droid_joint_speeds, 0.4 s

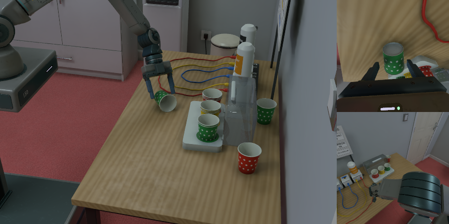R joints -46 60 -22 92 -31 33 116, 609 180 59, 34 -46 -82, 82 58 1, 78. Torso joints 550. Base. Camera 857 -1207 856, -13 84 -53, 99 17 2

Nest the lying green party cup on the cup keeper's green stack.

[0.74, -0.30, 0.61, 0.01, 0.35, 0.04, -0.70, 0.29, 0.000, 0.000, 0.000, 0.000]
